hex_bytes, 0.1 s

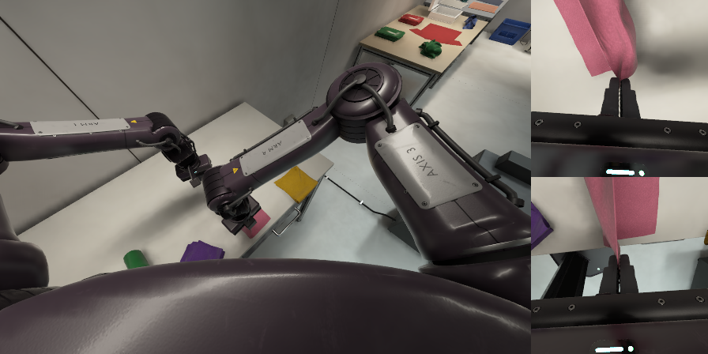R -59 609 196, 10 99 9, 69 -13 71, 2. L -231 609 364, 9 99 10, -93 12 -35, 2. Base. Head 0 58. Camera 1643, 0 85 53, 100 0 0

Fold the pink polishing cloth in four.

7FB804809800800800F907F97F7808800800800F86800800800800800
